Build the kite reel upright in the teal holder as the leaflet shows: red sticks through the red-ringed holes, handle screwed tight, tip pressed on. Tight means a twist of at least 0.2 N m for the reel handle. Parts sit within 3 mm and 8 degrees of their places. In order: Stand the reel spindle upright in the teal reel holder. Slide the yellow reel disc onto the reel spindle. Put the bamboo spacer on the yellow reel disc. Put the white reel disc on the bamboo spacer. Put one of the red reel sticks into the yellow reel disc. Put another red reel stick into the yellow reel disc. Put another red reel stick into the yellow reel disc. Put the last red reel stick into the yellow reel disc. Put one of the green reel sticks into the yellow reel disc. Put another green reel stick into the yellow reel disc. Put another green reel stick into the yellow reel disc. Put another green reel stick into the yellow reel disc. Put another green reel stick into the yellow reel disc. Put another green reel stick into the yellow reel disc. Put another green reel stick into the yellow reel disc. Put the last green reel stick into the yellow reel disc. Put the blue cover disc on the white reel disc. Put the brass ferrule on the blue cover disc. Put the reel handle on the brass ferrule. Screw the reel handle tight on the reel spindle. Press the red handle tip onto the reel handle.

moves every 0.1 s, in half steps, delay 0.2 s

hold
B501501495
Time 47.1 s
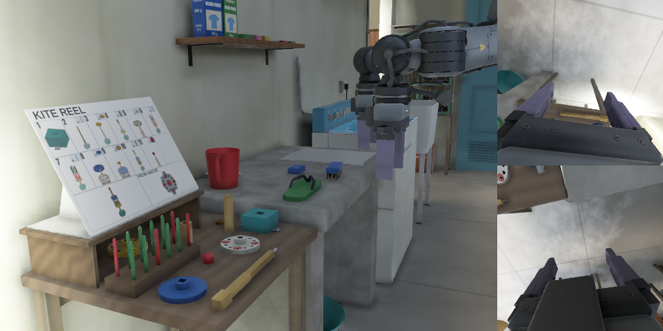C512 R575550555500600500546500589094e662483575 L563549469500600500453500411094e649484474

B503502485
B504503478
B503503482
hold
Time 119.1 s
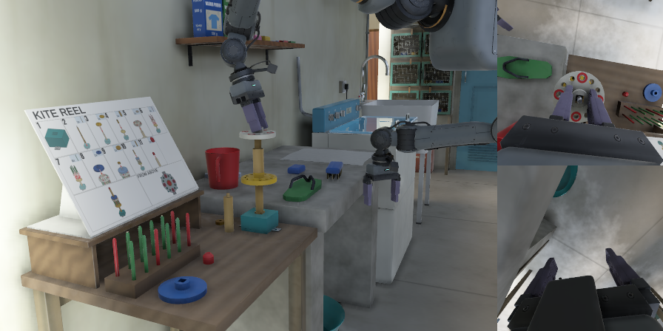C512 R605611627500600500595500531094e682545580 L504540566530594485453501412030e507434518

L500516500
L500508500
L500504500
hold
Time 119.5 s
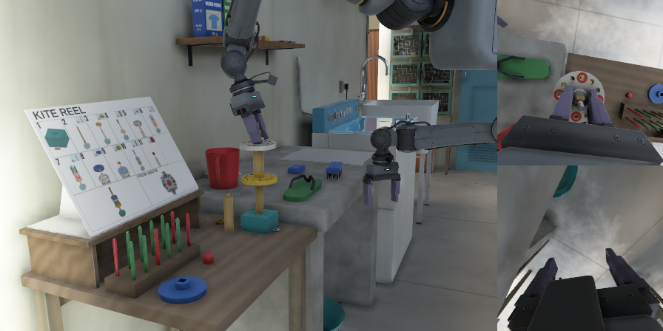C512 R605611627500600500595500531094e682544580 L504547566530594485453501412030e505437519

hold
L500500500500500500516
hold
hold
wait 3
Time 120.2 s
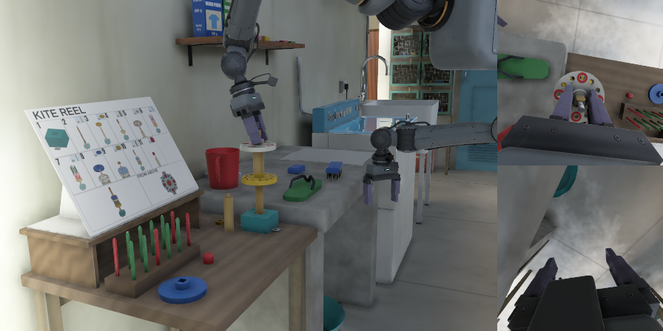C512 R605611627500600500595500531094e682544580 L504547566530594485453501412030e505437519

L497498503
L478492513
L456484517
L443484503501500502500
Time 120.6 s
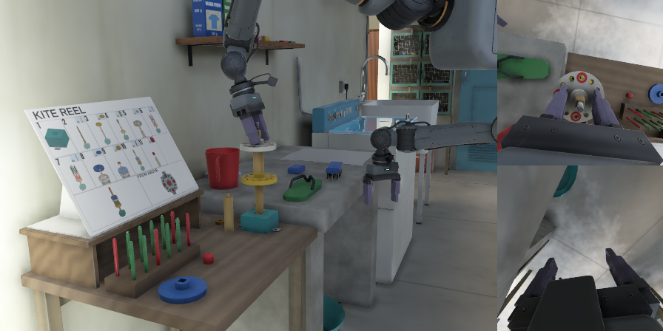C512 R605611627500600500595500531094e682544580 L504547566530594485453501412046e505437520

L437490479502500507500
L438500446505500512500
L440508424507500514493e511488443
L444522417507500514500e514484450
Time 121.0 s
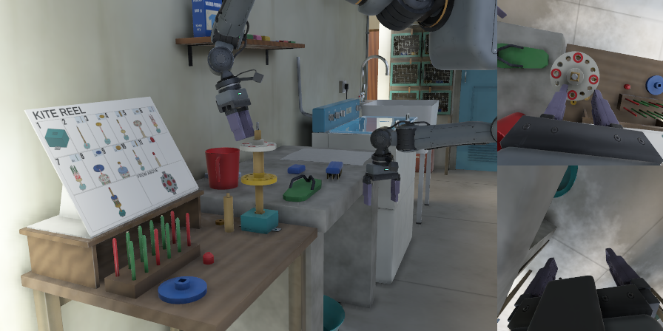C512 R605611627500600500595500531094e682544580 L492544566528595486453501412046e505436522

L443532418507500514485e513488460
L447540421507500514500
L447546421507500514481
L448552424505498512500
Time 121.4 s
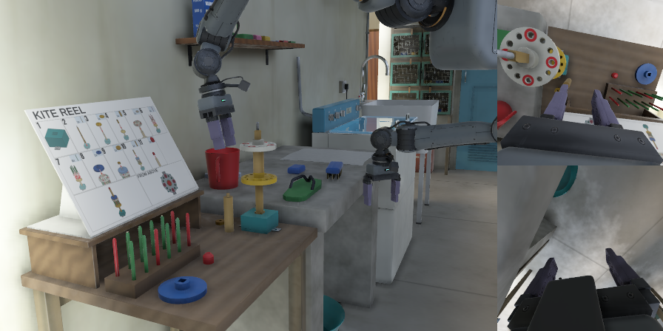C512 R605611627500600500595500531094e682544580 L479549549518598491453501412046e508434511

L451556429505498512500
L454562432507500512500
L456566434505500512500
L460568442503500511500
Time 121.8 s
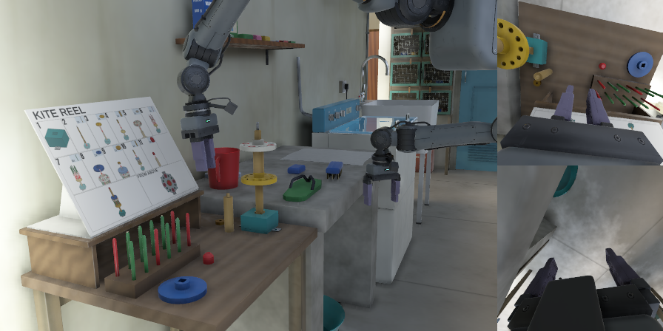C512 R605611627500600500595500531094e682545580 L468560532509599496454500411027e508437506

L465566451504500509500
L479558471502500507500
L492550490
L498536499
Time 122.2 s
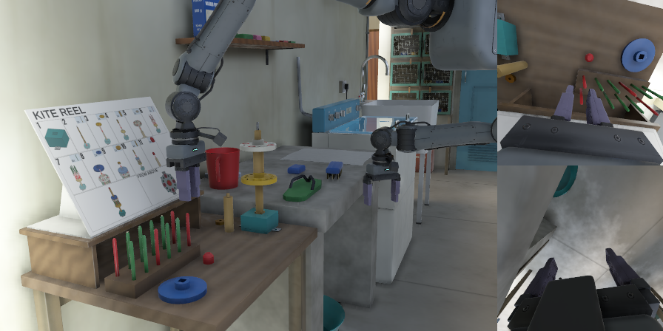C512 R605611627500600500595500531094e682545580 L459575519502600499454500411027e506447504

L500522500502500501500
L500510500
hold
hold
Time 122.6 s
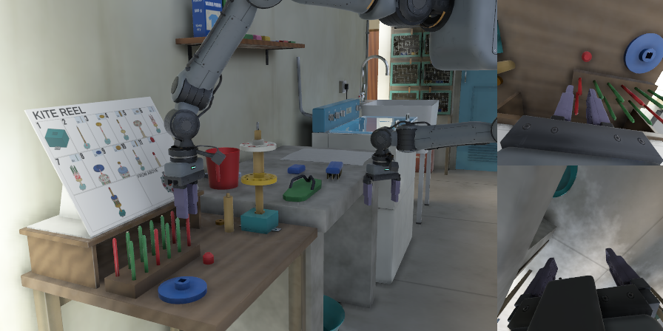C512 R605611627500600500595500531094e682545580 L458583518500600500454500411027e505454504

hold
hold
L500500500500500500473
hold
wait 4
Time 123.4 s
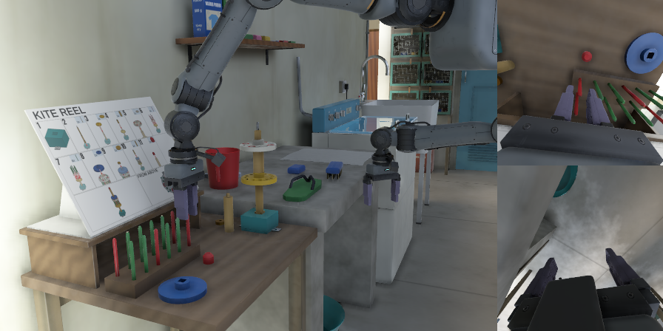C512 R605611627500600500595500531094e682545580 L458584518500600500454500411027e505454504

hold
hold
L500494500
L500474500
L500450500
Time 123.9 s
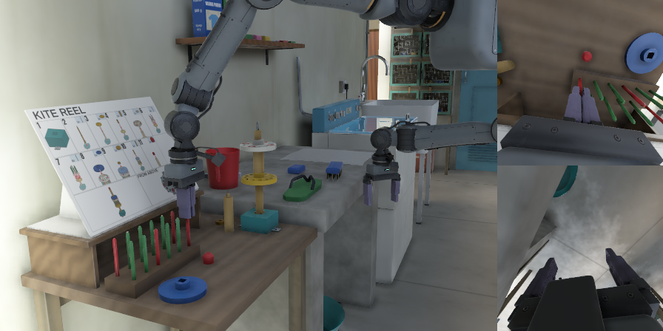C512 R605611627500600500595500531094e682545580 L458584518500600500454500411006e505454504

L500430500
L503422503
L520424520
L539430540e522432504
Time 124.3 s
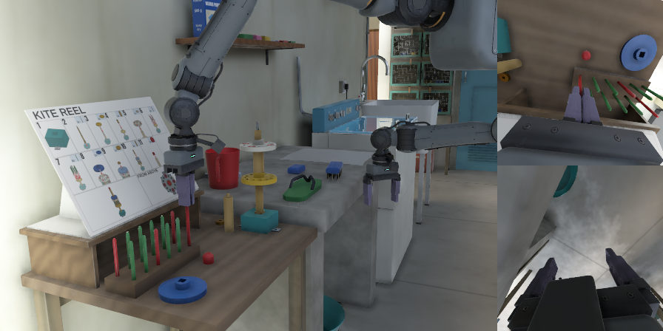C512 R605611627500600500595500531094e682545580 L458574518500600500454500411006e507445504

L551432551
L553432556
L553434558
L553434556
